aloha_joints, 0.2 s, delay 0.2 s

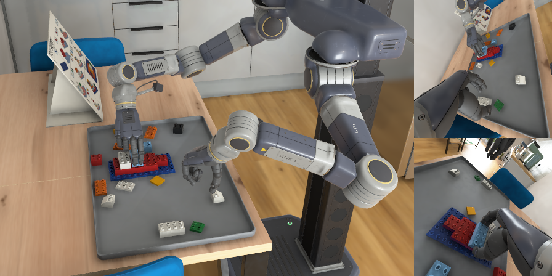R joints 13 61 -57 58 79 -78 -58, 554 3 56, 0 0 -100, -1 100 0, 58, tips 15 10 124, 24 83 125, 7 84 125, -10 43 56, -22 42 51. L joints 82 69 -75 105 94 -79 -37, 419 290 142, 0 0 -100, -58 82 0, 39, tips 15 -19 124, 24 -74 125, 6 -74 125, -10 -40 66, -22 -39 60. Torso joints 499. Base. Camera 663 1242 907, -21 -81 -54, -97 24 2
[1.438, 1.198, -1.306, 1.828, 1.644, -1.383, -0.641, 0.41, 0.015, -0.019, 0.124, 0.024, -0.074, 0.125, 0.006, -0.074, 0.125, -0.010, -0.040, 0.066, -0.022, -0.039, 0.060, 0.226, 1.071, -0.994, 1.009, 1.384, -1.365, -1.020, 0.60, 0.015, 0.010, 0.124, 0.024, 0.083, 0.125, 0.007, 0.084, 0.125, -0.010, 0.043, 0.056, -0.022, 0.042, 0.051, 0.499, 0.000, 0.000, 0.000]

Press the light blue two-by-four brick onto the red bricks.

[1.437, 1.199, -1.306, 1.826, 1.644, -1.383, -0.641, 0.41, 0.015, -0.019, 0.124, 0.024, -0.074, 0.125, 0.006, -0.073, 0.125, -0.010, -0.040, 0.066, -0.021, -0.039, 0.060, 0.215, 1.078, -0.990, 0.985, 1.387, -1.364, -1.031, 0.45, 0.017, 0.036, 0.120, 0.023, 0.069, 0.124, 0.006, 0.072, 0.123, -0.011, 0.043, 0.056, -0.022, 0.042, 0.051, 0.499, 0.000, 0.000, 0.000]
